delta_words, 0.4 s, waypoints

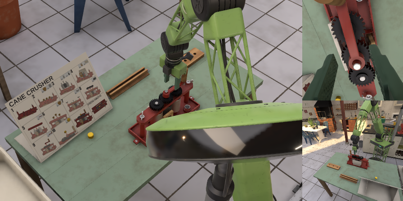R 97 1288 1252, 0 100 1, 71 1 -71, 49. Base. Camera 1499, 0 74 67, 100 -1 0

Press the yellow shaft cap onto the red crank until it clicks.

R left 1 up 11 tipaway 0 close 1 B500500500
